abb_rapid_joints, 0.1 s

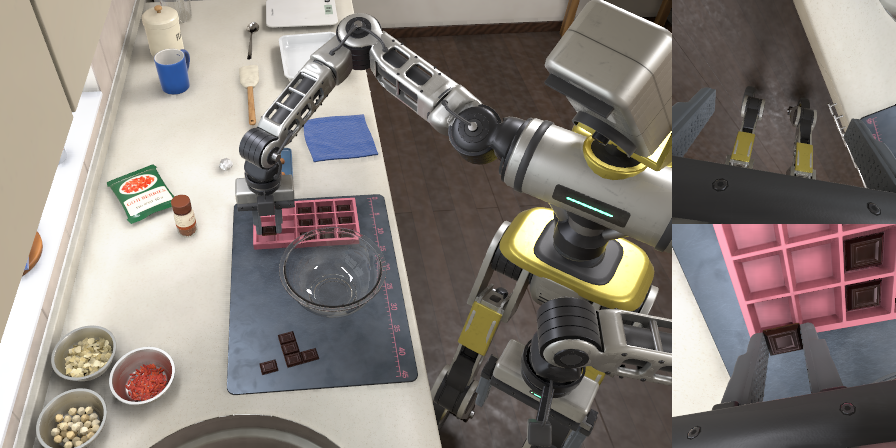R joints 49 109 -68 105 -82 70 -44, 266 -546 57, 1 0 -100, -65 76 -1, 29. L joints 109 20 -91 83 -73 97 -116, 463 56 228, 0 0 -100, 0 -100 0, 110. Torso joints 399. Base. Camera 913 60 1011, -56 -38 -73, -56 83 0
T_ROB_R: MoveAbsJ [49.0,109.3,-68.1,104.6,-81.7,69.7,-44.3], vmax, fine, tool0;
T_ROB_R: g_MoveTo 29.0;
T_ROB_L: MoveAbsJ [109.0,19.8,-91.4,83.1,-72.7,97.1,-115.8], vmax, fine, tool0;
T_ROB_L: g_MoveTo 110.0;
Set_torso [398.7];
Set_base [0.0,0.0,0.0];

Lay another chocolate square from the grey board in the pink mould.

T_ROB_R: MoveAbsJ [48.7,118.2,-75.2,107.2,-77.7,63.7,-50.6], vmax, fine, tool0;
T_ROB_R: g_MoveTo 26.1;
T_ROB_L: MoveAbsJ [109.0,19.7,-91.4,83.0,-72.7,97.1,-115.8], vmax, fine, tool0;
Set_base [-0.1,0.0,0.0];
